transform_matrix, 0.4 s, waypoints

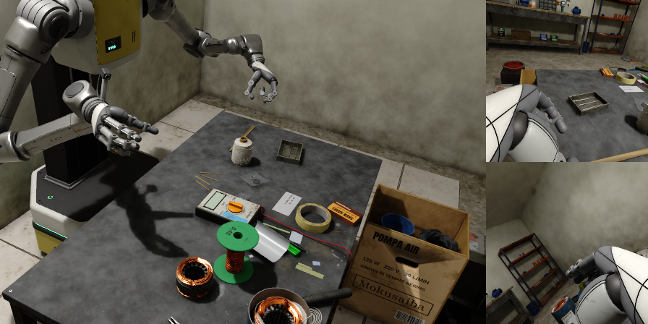R 501 -406 255, 96 19 -19, 24 -94 24, 104, tips 9 -10 133, 25 112 135, 7 113 135, -11 113 131. L 527 244 93, 2 -67 -75, -100 -2 -1, 21, tips 15 -24 122, 17 -76 124, 7 -47 80, -11 -43 72. Camera 1001 -1098 752, -29 78 -55, 90 41 11
right matrix: 0.130 0.236 0.963 0.501 0.273 -0.942 0.194 -0.406 0.953 0.238 -0.187 0.255; gripper: 0.104; thumb: 0.009 -0.010 0.133; index: 0.025 0.112 0.135; middle: 0.007 0.113 0.135; ring: -0.011 0.113 0.131
left matrix: 0.006 -1.000 0.020 0.527 -0.746 -0.018 -0.666 0.244 0.666 -0.011 -0.746 0.093; gripper: 0.021; thumb: 0.015 -0.024 0.122; index: 0.017 -0.076 0.124; middle: 0.007 -0.047 0.080; ring: -0.011 -0.043 0.072

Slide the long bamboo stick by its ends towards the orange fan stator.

right matrix: 0.129 0.236 0.963 0.501 0.273 -0.942 0.194 -0.406 0.953 0.238 -0.186 0.255
left matrix: 0.003 -1.000 -0.003 0.513 -0.788 0.000 -0.616 0.247 0.616 0.004 -0.788 0.068; gripper: 0.023; thumb: 0.015 -0.021 0.122; index: 0.017 -0.074 0.124; middle: 0.007 -0.047 0.081; ring: -0.011 -0.044 0.072
